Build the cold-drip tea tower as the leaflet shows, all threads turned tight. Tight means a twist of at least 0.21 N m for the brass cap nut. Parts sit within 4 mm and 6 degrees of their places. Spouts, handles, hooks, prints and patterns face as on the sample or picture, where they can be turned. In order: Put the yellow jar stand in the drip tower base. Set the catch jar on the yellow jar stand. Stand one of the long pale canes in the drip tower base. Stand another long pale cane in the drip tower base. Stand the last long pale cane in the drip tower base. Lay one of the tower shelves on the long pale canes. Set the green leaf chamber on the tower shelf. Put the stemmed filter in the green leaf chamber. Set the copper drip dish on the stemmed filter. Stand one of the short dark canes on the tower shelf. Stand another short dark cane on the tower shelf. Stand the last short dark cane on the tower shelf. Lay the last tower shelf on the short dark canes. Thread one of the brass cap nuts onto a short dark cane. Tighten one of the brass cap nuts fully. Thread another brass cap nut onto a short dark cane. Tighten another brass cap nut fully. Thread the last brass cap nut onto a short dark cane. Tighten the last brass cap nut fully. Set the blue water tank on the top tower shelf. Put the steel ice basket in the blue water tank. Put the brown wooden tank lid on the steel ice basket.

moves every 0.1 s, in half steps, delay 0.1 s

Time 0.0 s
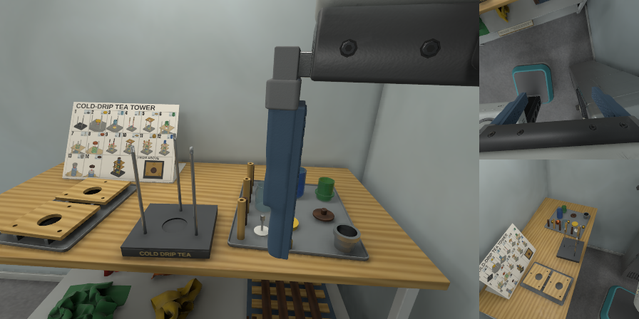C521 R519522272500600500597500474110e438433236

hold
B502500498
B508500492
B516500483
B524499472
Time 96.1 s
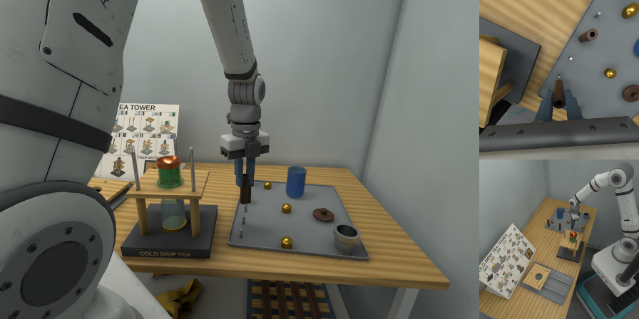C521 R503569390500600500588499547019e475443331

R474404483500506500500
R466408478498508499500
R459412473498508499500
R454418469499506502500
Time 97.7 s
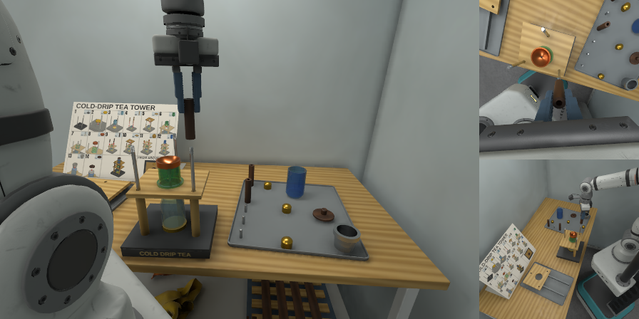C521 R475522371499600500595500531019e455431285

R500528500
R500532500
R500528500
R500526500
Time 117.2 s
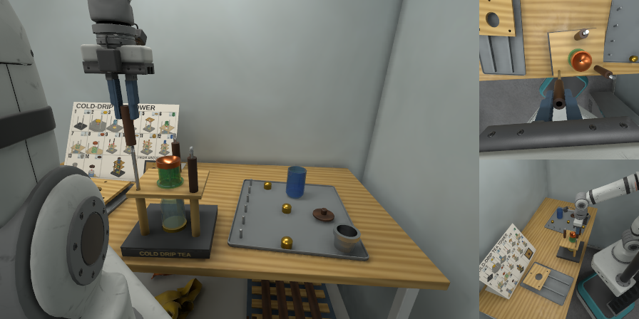C521 R443526372500600499600500497018e455431288

R501522498
R500512500
hold
hold
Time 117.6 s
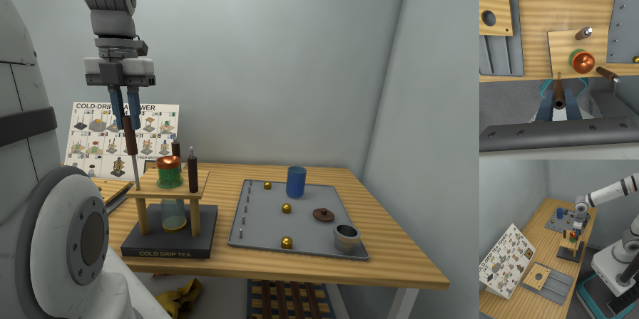C521 R444531372500600499600500497018e455431290

hold
R500516500
R500536500501502498500
R500558500
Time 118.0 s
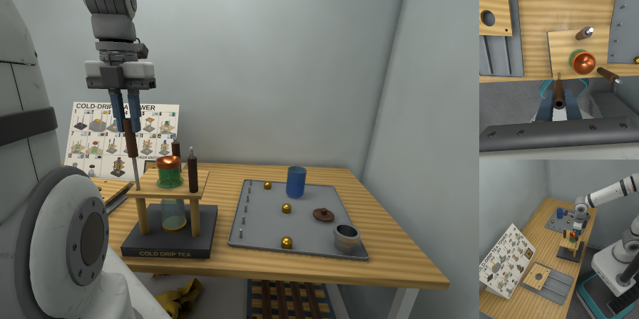C521 R444533372500600499600500497018e455431290

R500572500
R500572500
R500558500
R500540500
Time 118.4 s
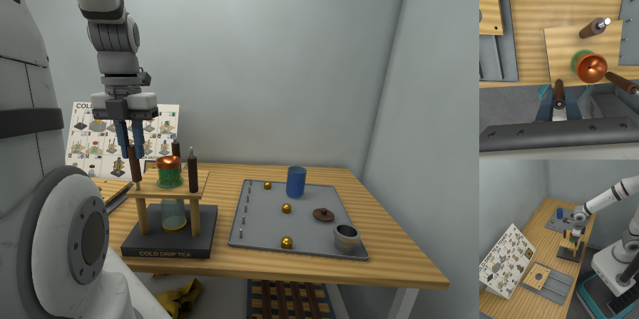C521 R443548372501600499600499496018e454432299

R500524500
R500510500
R500502500
hold
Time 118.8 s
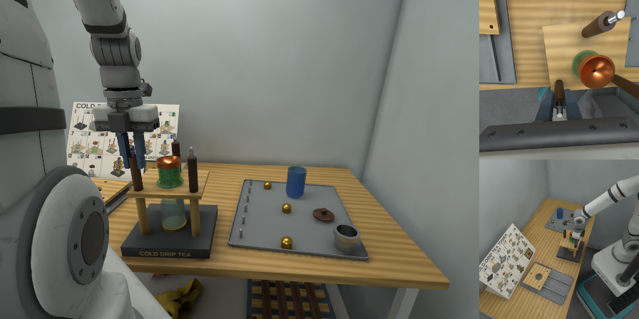C521 R443552372501600500600499496018e453432303

hold
R501502498500500500514
hold
hold
hold
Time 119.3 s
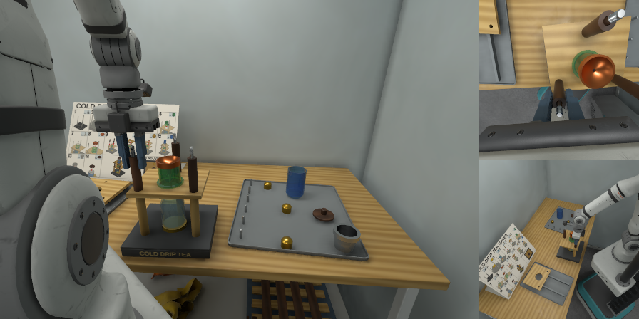C521 R444553372501600499600499497027e453432303

hold
R500488500
R500472500
R500450500
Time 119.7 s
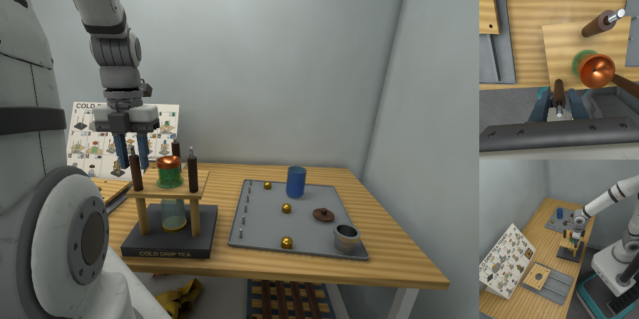C521 R444552372501600499600499496032e453432302

R500434500
R493434506
R481450514
R461476527
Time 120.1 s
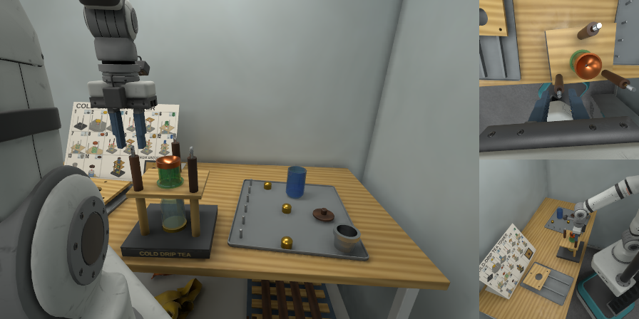C521 R443539372501600500600499496032e454431294

R440502543497502501538
R426524554499504502500
R420538559500504500500
R421544557
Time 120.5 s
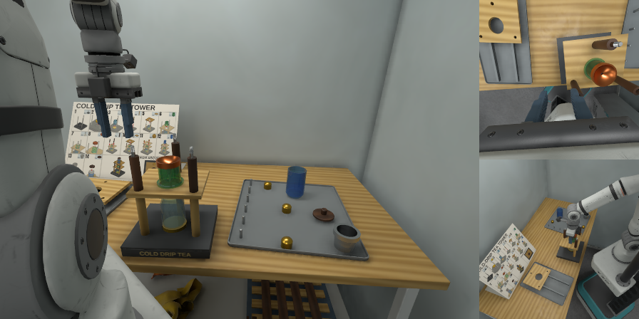C521 R431538381500600499600500495043e451432304

R421550557502504501500
R422552555
R425554554501504503500
R425556554
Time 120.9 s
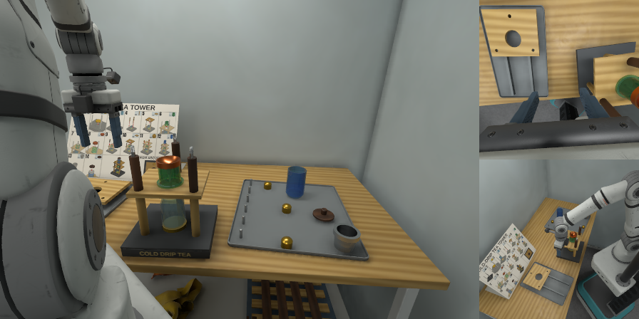C521 R415549393501600499600499492070e442438321

R426558554500504500500
R426558554502504501500
R427560553502504501500
R427560553
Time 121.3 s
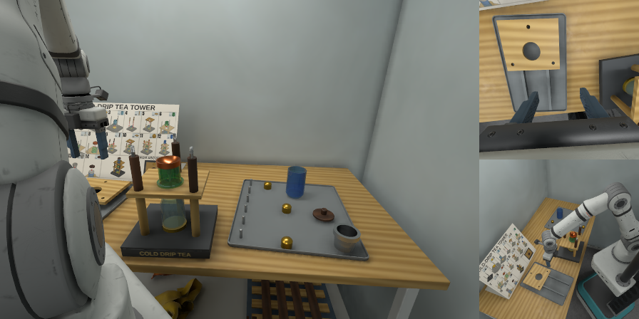C521 R398561405501600499599499490070e431448337

R427562553502504501500
R430564552501504503500
R433562549501504503500
R442558543
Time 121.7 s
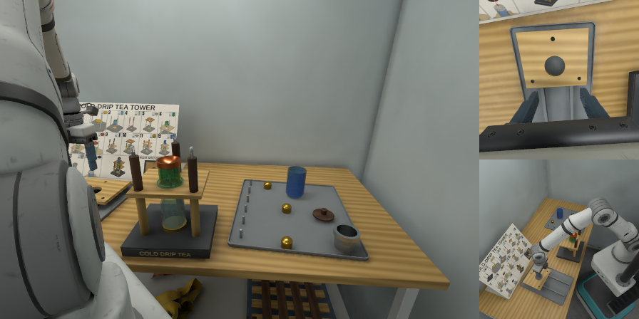C521 R383575416501600499599499487070e419462350

R452550534502502501500
R466538525502502501500
R479526515
R490516509500502500500
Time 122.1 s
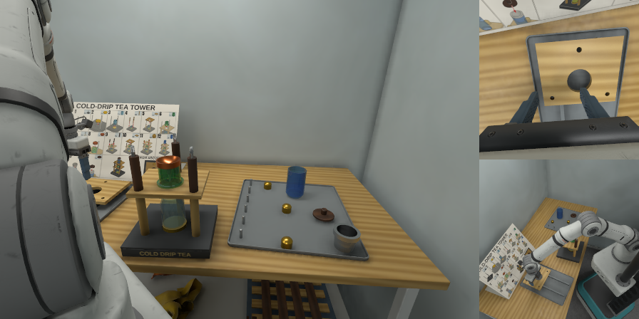C521 R372586425501600500599499485070e411476358

R497506503
hold
hold
hold
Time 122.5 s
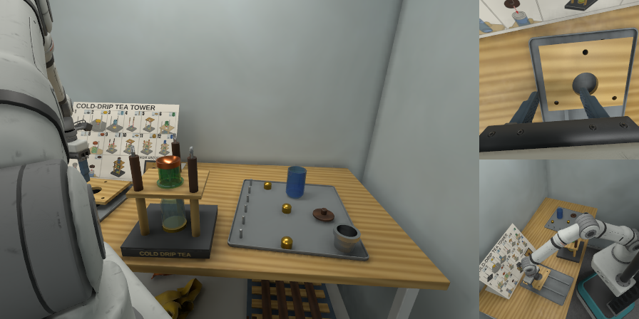C521 R371588425501600499599499484070e410477359

R500502500
R500512500
R500524500
R500536500
